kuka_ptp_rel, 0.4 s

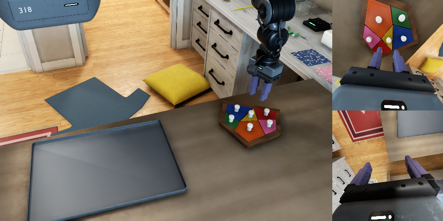R joints 137 -9 144 59 84 60 -119, 589 -253 440, 0 0 -100, 0 100 0, 94. L joints 109 80 -123 86 -76 4 -156, 405 589 110, 1 0 -100, -95 -32 -1, 32. Torso joints 705. Base. Camera 1081 21 717, -73 26 -64, 33 94 1

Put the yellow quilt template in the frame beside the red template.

R: PTP_REL {A1 0.01, A2 0.13, A3 0.11, A4 -0.21, A5 0.16, A6 0.17, A7 0.23}
L: PTP_REL {A1 18.80, A2 0.41, A3 -13.63, A4 -7.99, A5 -6.31, A6 3.49, A7 -10.00}
L: GRIP(73.4)
SET_torso({t1 -0.8})
